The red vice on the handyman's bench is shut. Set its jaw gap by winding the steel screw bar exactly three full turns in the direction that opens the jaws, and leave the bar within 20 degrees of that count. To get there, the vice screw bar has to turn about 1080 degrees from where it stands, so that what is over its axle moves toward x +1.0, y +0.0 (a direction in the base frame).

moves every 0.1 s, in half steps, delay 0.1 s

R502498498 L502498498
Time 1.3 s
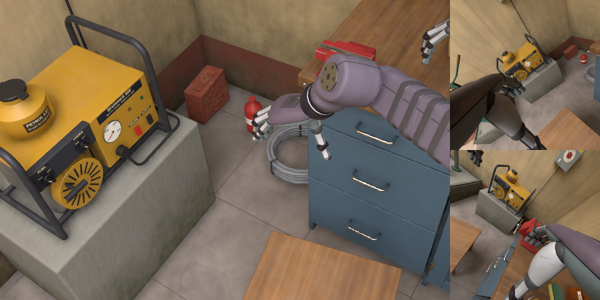C549 R606697461500600500419500558114t515476637i521609641m504609641r487610636l472611618e700628391 L517700420500600500581500442114t515524637i521391641m504391641r487390636l472389618e583635322

Lt508495502i500496499m500499500
Lt538472503i502482494m500491500r500495499l500499500
Lt565435490i503471487m500467495r498482496l497494496
Lt559404465i505461476m500459490r497467489l494487491
Lt515395447i503475483m500456478r496463484l489479483
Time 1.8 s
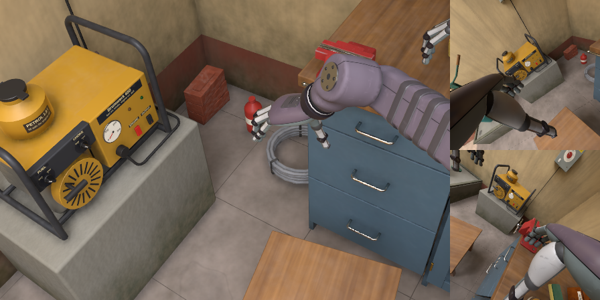C549 R606697461500600500419500558114t515476637i521609641m504609641r487610636l472611618e700628391 L517700420500600500581500442098t573478635i524366631m504366639r486376633l470387617e583635322

Lt482424457i502487489m500474483r497474484l490479481
Lt475461477i501493492m500490492r498488489l494490491
Lt484488495i501497497m500502501r499494493l498497496
Lt491502506i502509508m500539523r500511509l499502501
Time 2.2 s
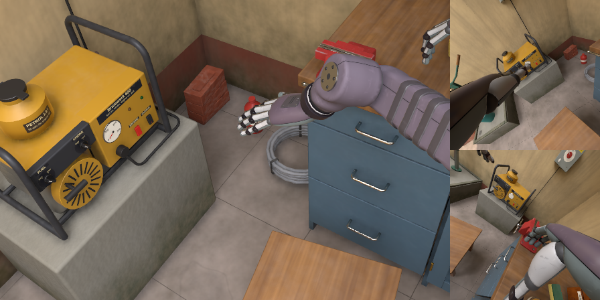C549 R606697461500600500419500558114t515476637i521609641m504609641r487610636l472611618e700628391 L517700420500600500581500442031t567385584i526343613m504334621r483343615l460368601e583635322

Lt490513515i503520517m501606513r503567526l503534518
Lt484521518i502533523m502626458r508619494l512585508
Lt476520513i501526516m501583424r508605439l518596464
Lt480513507r508552425l514559440
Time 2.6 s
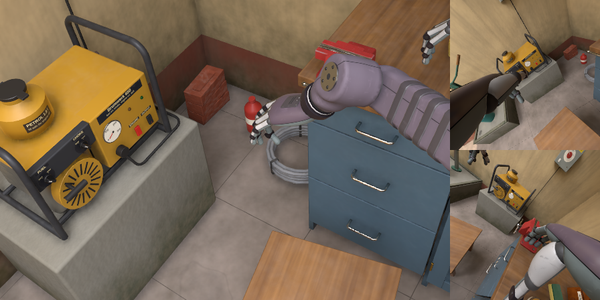C549 R606697461500600500419500558114t515476637i521609641m504609641r487610636l472611618e700628391 L517700420500600500581500442000t550401602i529371635m505463608r486447626l468436617e583635322

Lt490507502i500507503m500500478
Lm500499494r499499487l502499485
Lt500502500r500499496l501499494
L504504506507502493500l500498495
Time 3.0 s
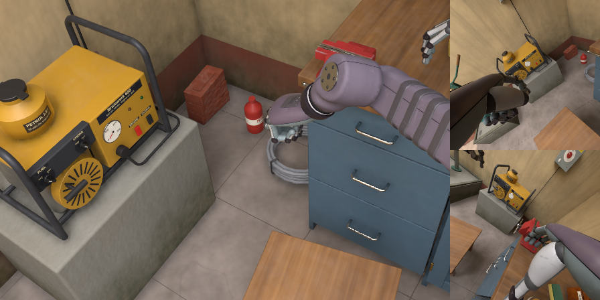C549 R606697461500600500419500558114t515476637i521609641m504609641r487610636l472611618e700628391 L517700420500600500581500442000t535410605i529382640m505469568r491471563l479471561e583635322

L509512517519504482500
L517524533528504474500
L522534546532506469500
L529542558534506467500
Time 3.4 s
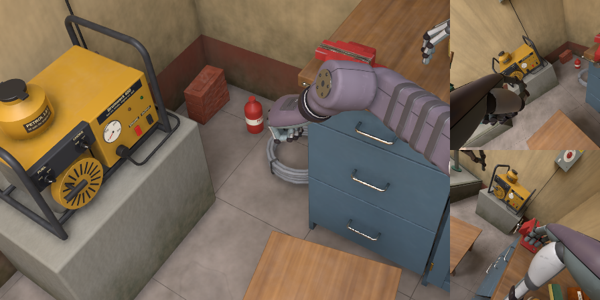C549 R606697461500600500419500558114t515476637i521609641m504609641r487610636l472611618e700628391 L519702424510599510580498440000t535411606i529382640m505469567r491471561l479469556e580636322

L531544562536506467500
L531546564536506467500
L531546564536506467500
L531548566535506465500
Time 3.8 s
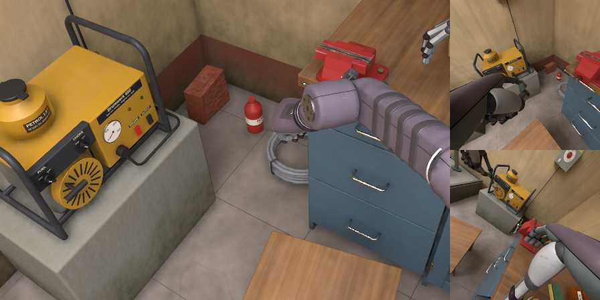C549 R606697461500600500419500558114t515476637i521609641m504609641r487610636l472611618e700628391 L526710436529592527577495436000t535411606i529382640m505469567r491471561l479469556e573641324

L531550566535506465500
L533550566533506465500
L533548568534506467500
L535548567536506467500
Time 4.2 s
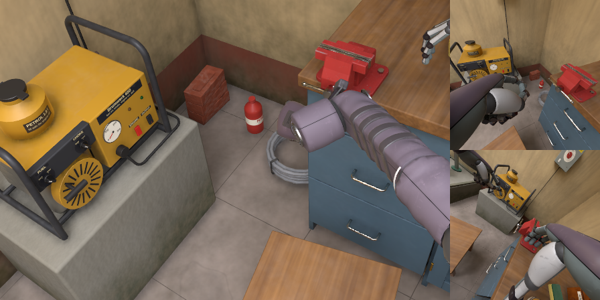C549 R606697461500600500419500558114t515476637i521609641m504609641r487610636l472611618e700628391 L532717448547578542573492432000t535411606i529382640m505469567r491471561l479469556e563650327

L535548567536506467500
L535546567535504465500
L538544569535506465500
L537540567535506465500
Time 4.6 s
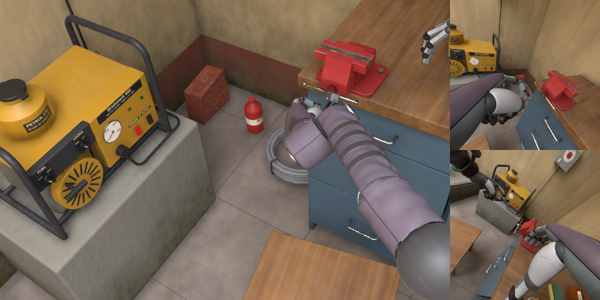C549 R606697461500600500419500558114t515476637i521609641m504609641r487610636l472611618e700628391 L539725460562558553569492428000t535411606i529382640m505469567r491471561l479469556e551666329

L535536561536506467500
L530530552536504467500
L525524542536504467500
L514516529528504472500
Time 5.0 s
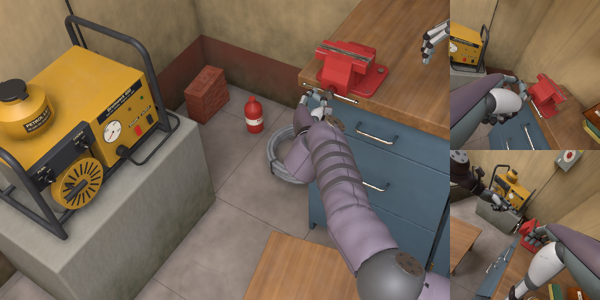C549 R606697461500600500419500558114t515476637i521609641m504609641r487610636l472611618e700628391 L545730471573534560565494424000t535411606i529382640m505469567r491471561l479469556e541689332

L507508515
hold
L502498500504500498500
L502498498
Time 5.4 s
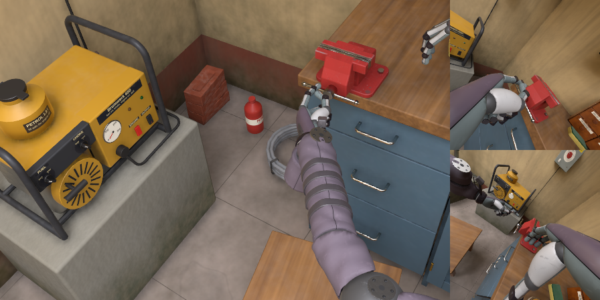C549 R606697461500600500419500558114t515476637i521609641m504609641r487610636l472611618e700628391 L547731474576521561563494423000t535411606i529382640m505469567r491471561l479469556e539698332

hold
hold
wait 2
L504496496
hold
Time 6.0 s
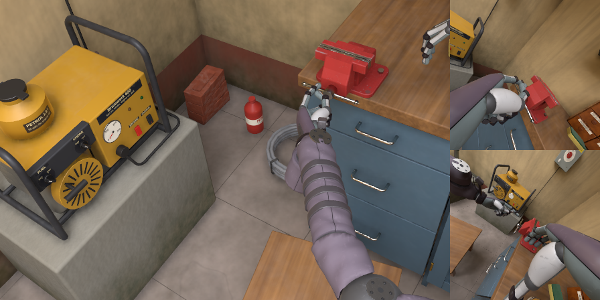C549 R606697461500600500419500558114t515476637i521609641m504609641r487610636l472611618e700628391 L547731474576520561563495423000t535411606i529382640m505469567r491471561l479469556e539699332

hold
hold
L502498502
L506504526
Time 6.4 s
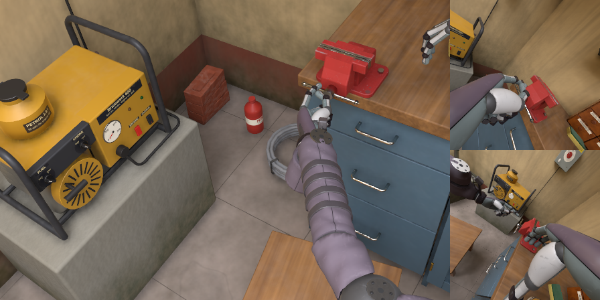C549 R606697461500600500419500558114t515476637i521609641m504609641r487610636l472611618e700628391 L547730474576520561563495423000t535411606i529382640m505469567r491471561l479469556e539699332

L508512554
L506522576
L501532582
L492546571
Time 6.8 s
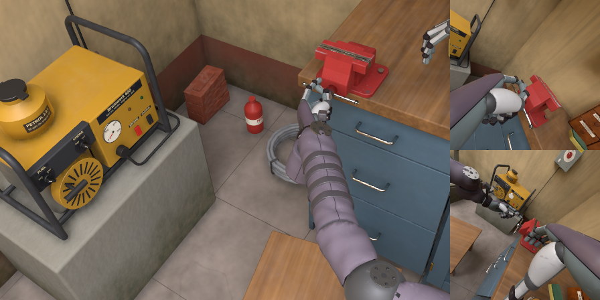C549 R606697461500600500419500558114t515476637i521609641m504609641r487610636l472611618e700628391 L548733485577520561563495422000t535411606i529382640m505469567r491471561l479469556e544703343

L486562553
L486580531
L495590510
L517594487
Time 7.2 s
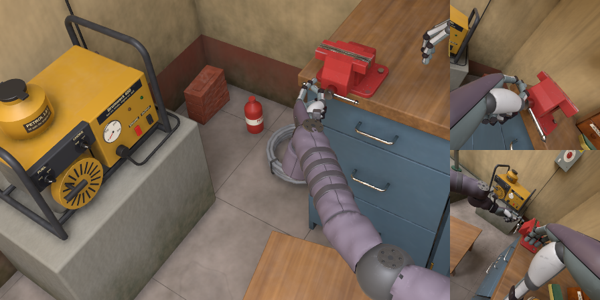C549 R606697461500600500419500558114t515476637i521609641m504609641r487610636l472611618e700628391 L546745492577520561563495423000t535411606i533382640m505469567r491471561l479469556e550714353

L539596467498498500500
L566580449i496502501
L587552433i495504502
L596506426i494505503
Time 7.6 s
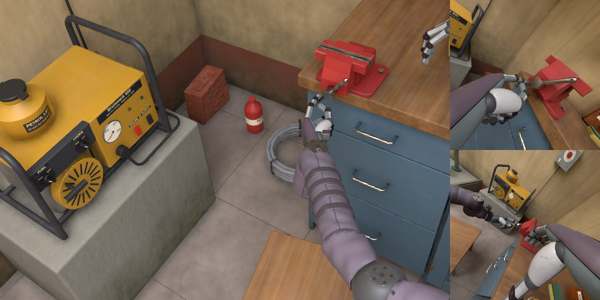C549 R606697462500600500419500558114t515476637i521609641m504609641r487610636l472611618e700628391 L554758486576520562564496423000t535411606i535374636m505469567r491471561l479469556e545720345

L596466426i493511505
L579426440i493514506
L557398457i497516507
L521382484i499516507
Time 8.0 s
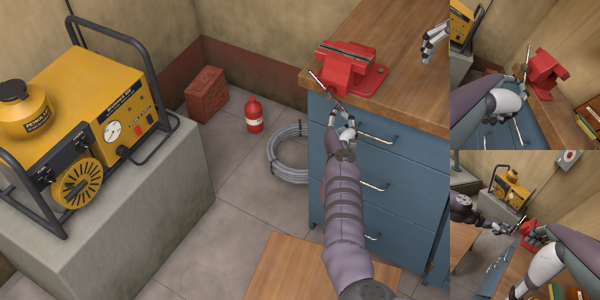C549 R606697461500600500419500558114t515476637i521609641m504609641r487610636l472611618e700628391 L565750477575520563565494424000t535411606i523376638m505469567r491471561l479469556e539709335

L489380509i502514505
L453396534i504511503
R500498498 L428422552i507507502
L411464561i508501501e527530560
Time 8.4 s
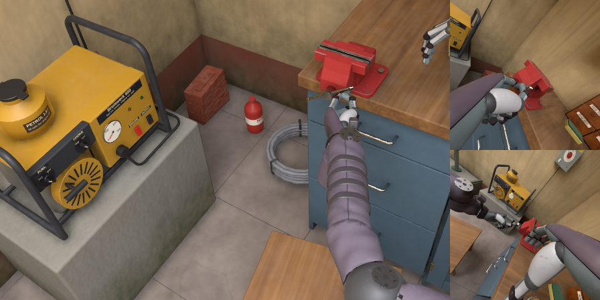C549 R606697461500600500419500558114t515476637i521609641m504609641r487610636l472611618e700628391 L560734480576520562564493424000t535411606i521398644m505469567r491471561l479469556e542697338

L407506566i508496500e534566572
L418554555i508491498e536590573
L437590541i508486497e538598569
L471618516i506483496e525596540
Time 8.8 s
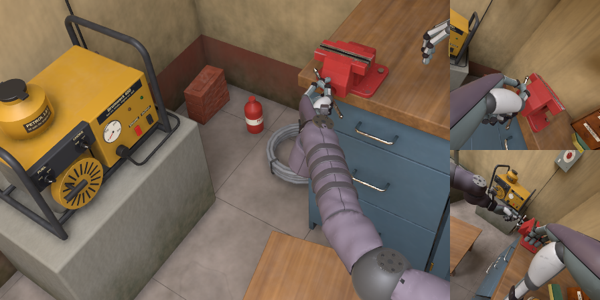C549 R606697461500600500419500558114t515476637i521609641m504609641r487610636l472611618e700628391 L547738489576520562564496423000t537412607i530402646m505469567r491471561l479469556e547708349

L505628492i504483495e504588506
L543612466i500485496
L568588448i495487496
L589544433i492493498
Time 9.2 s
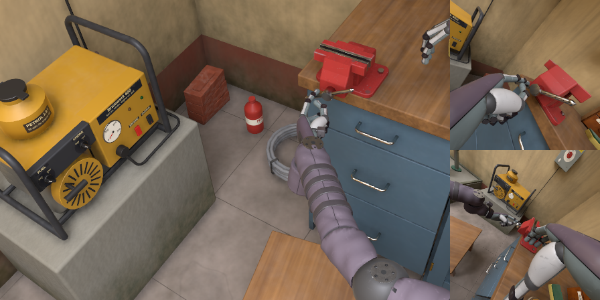C549 R606697462500600500419500558114t515476637i521609641m504609641r487610636l472611618e700628391 L550756487576520562564497423000t535411606i541377637m505469567r491471561l479469556e546720347

L598504426i491498500
L593458430i492503502
L579422440i493508505
L549392462i496514507
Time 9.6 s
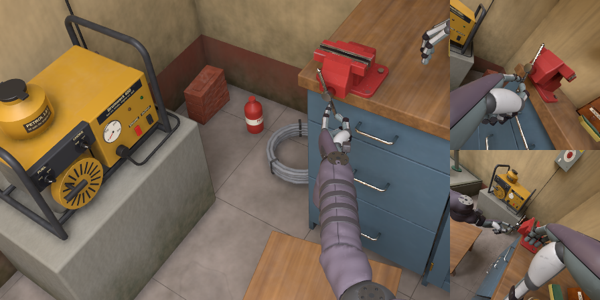C549 R606697461500600500419500558114t515476637i521609641m504609641r487610636l472611618e700628391 L563754477575520563565494424000t535411606i526364631m505469567r491471561l479469556e539712335

R502498498 L519378486i499517508
L479380514502504502500i503516508
L451396536i507514506
R502498498 L422430554i510510504
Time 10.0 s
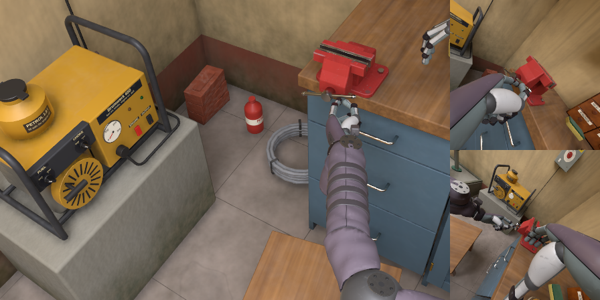C549 R606697461500600500419500558114t515476637i521609641m504609641r487610636l472611618e700628391 L562737477576520562564492424000t535411606i517385641m505469567r491471561l479469556e541697335

L409466565i511505502
L407514564i510500500
L418556555i509490497
L444596533i510485496
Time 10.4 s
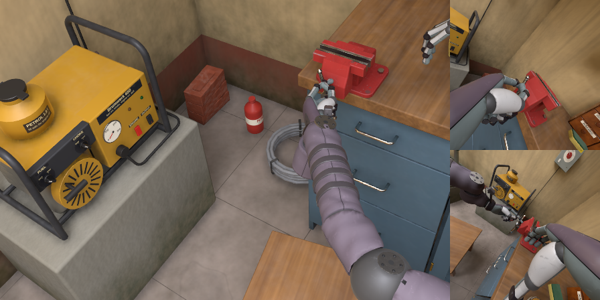C549 R606697461500600500419500558114t515476637i521609641m504609641r487610636l472611618e700628391 L548736487577520561563494423000t535412606i528402645m505469567r491471561l479469556e546704347

L475618512i507481495
L513622485i503484496
L545610464i495489497
L572578444i491493499
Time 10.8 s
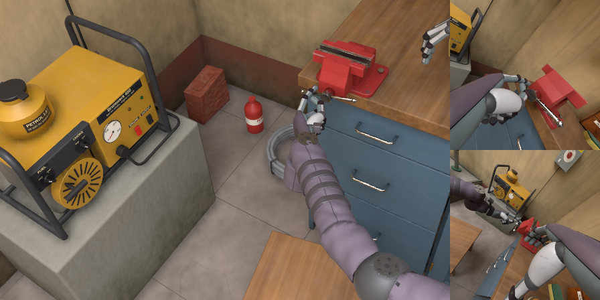C549 R606697461500600500419500558114t515476637i521609641m504609641r487610636l472611618e700628391 L547753487576520562564496423000t535411606i543379638m505469567r491471561l479469556e547718348

L591540431i489499501
L596492426i490500501
L593452430i492507503
L572414446i495510505
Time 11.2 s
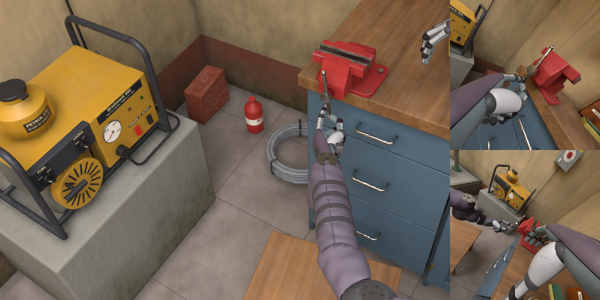C549 R606697461500600500419500558114t515476637i521609641m504609641r487610636l472611618e700628391 L560756477575520562564495424000t535411606i529366632m505469567r491471561l479469556e539715336

R502498498 L545390466i499513506
L509378491i501514507
L475380516i505515507
L443404541i508514506
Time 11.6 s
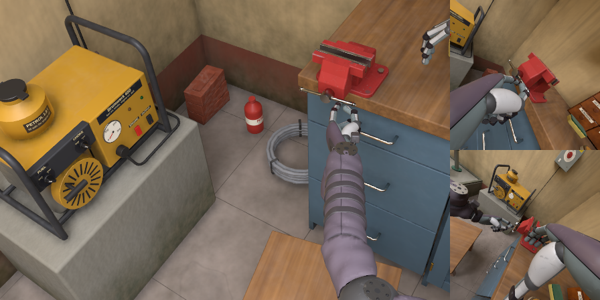C549 R606697461500600500419500558114t515476637i521609641m504609641r487610636l472611618e700628391 L563740474576520562564492424000t535411606i519380639m505469567r491471561l479469556e539699333

L420432556i510512504
L411476563i510504501
L412512559i509497499
R500498498 L427542546i507491498
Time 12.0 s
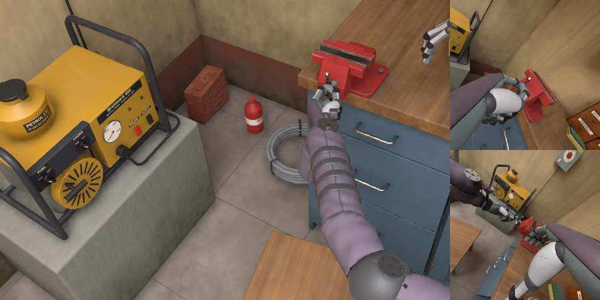C549 R606697461500600500419500558114t515476637i521609641m504609641r487610636l472611618e700628391 L550733484577520561563494423000t535412606i528400645m505469567r491471561l479469556e544699343

L446556532i506487497
L465554519i504486496
L479546508i503489496
L490528503i500491497
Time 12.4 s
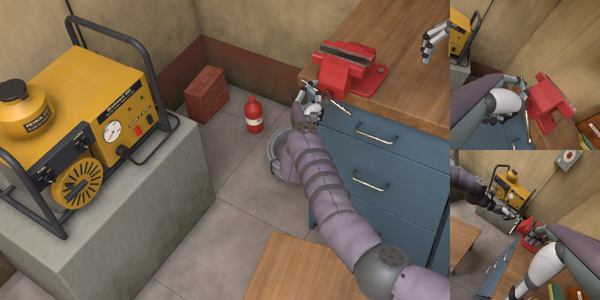C549 R606697461500600500419500558114t515476637i521609641m504609641r487610636l472611618e700628391 L543742488577520561563495423000t535411606i536389642m505469567r491471561l479469556e548709351

Li498492498
Li497494498
Li496495499
Li496497499
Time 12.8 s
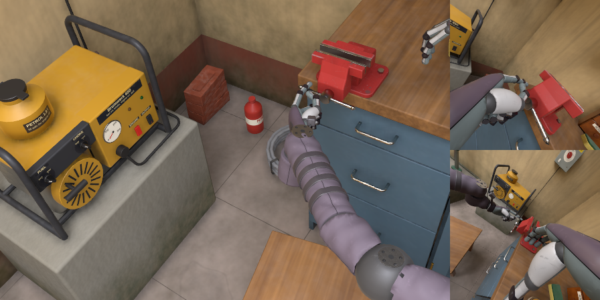C549 R606697461500600500419500558114t515476637i521609641m504609641r487610636l472611618e700628391 L543744489576520561563495423000t535411606i535381639m505469567r491471561l479469556e549710351

Li495499500
Li494499500
Li494500500
Li494500500
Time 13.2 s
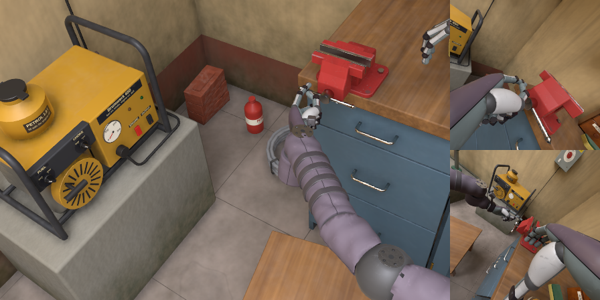C549 R606697461500600500419500558114t515476637i521609641m504609641r487610636l472611618e700628391 L543744489576520561563495423000t535411606i530379639m505469567r491471561l479469556e549710351

Li496501500
Li497502501
hold
L499492492i499502501
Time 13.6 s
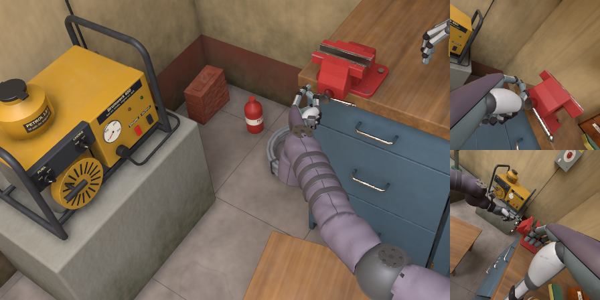C549 R606697461500600500419500558114t515476637i521609641m504609641r487610636l472611618e700628391 L543744489576520561563495423000t535411606i528380640m505469567r491471561l479469556e549710351

L499478484i499503501
L489468467
L473462444i501501500
L456466421i502500500
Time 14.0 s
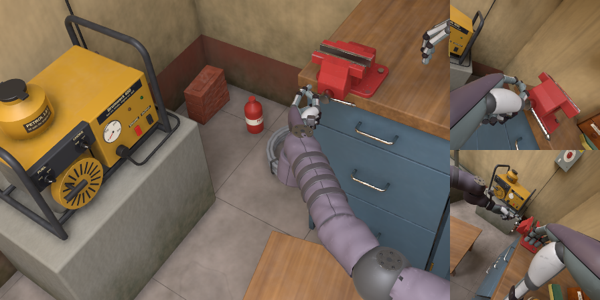C549 R606697461500600500419500558114t515476637i521609641m504609641r487610636l472611618e700628391 L541740485576520562564494423000t535411606i527383640m505469567r491471561l479469556e545707346

L444470406i502499500
L442474406e461484415
L445476416i501500500
L459482437
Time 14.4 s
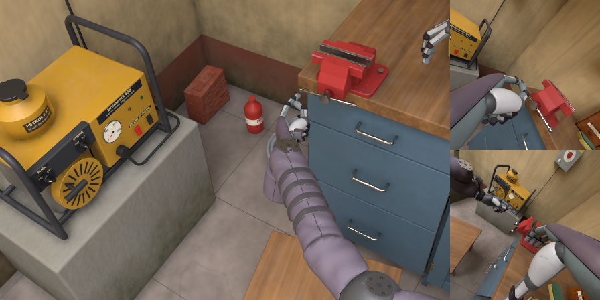C549 R606697461500600500419500558114t515476637i521609641m504609641r487610636l472611618e700628391 L532736470576520562564494423000t535411606i529382640m505469567r491471561l479469556e538703333

L475488464
hold
hold
hold
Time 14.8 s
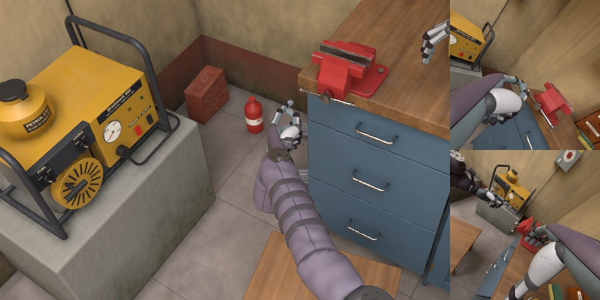C549 R606697461500600500419500558114t515476637i521609641m504609641r487610636l472611618e700628391 L528735466576520561563494423000t535411606i530383640m505469567r491471561l479469556e537702329

hold
L502498498
hold
hold
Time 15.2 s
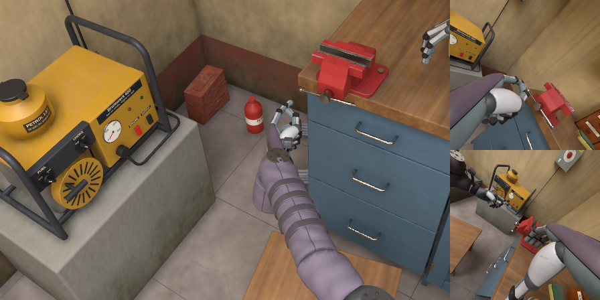C549 R606697461500600500419500558114t515476637i521609641m504609641r487610636l472611618e700628391 L528735466576520561563494423000t535411606i530383640m505469567r491471561l479469556e537702329

hold
hold
hold
hold
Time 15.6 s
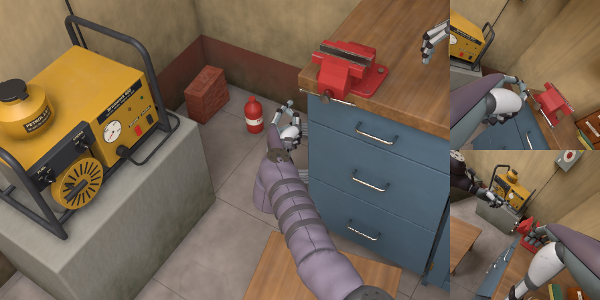C549 R606697461500600500419500558114t515476637i521609641m504609641r487610636l472611618e700628391 L528735466576520561563494423000t535411606i530383640m505469567r491471561l479469556e537702329

done
